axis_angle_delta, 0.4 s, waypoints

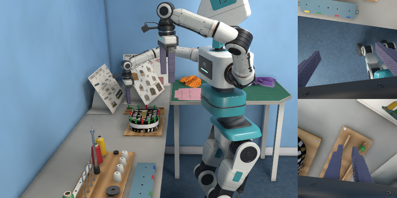R 526 -443 83, 0 1 -100, 4 -100 -1, 21. L 431 329 463, 0 0 -100, 0 -100 0, 128. Base. Camera 705 1496 790, -15 -93 -34, -98 18 -4

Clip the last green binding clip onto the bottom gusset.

right position: 0.2 -4.5 -1.9; rotation: -0.03 0.00 -1.00 18.3
left position: 0.0 0.0 0.0
base: 0.0 0.0 0.0
